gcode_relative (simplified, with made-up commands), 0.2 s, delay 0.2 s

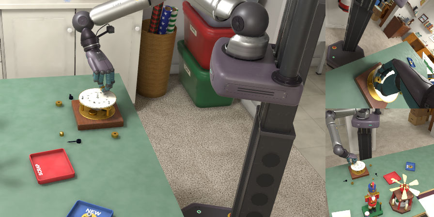R 516 -60 97, 1 1 -100, -74 67 0, 12, tips 16 34 124, 23 62 125, 5 60 125, -10 42 57, -22 41 51. Base. Camera 260 1416 977, 2 -84 -54, -99 -9 11

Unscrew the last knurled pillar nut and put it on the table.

G91 G1 X-1.0 Y0.5 Z0.1 A-0.1 B0.0 C23.2 S0.0
M100 (thumb) -1.4 -0.6 0.3
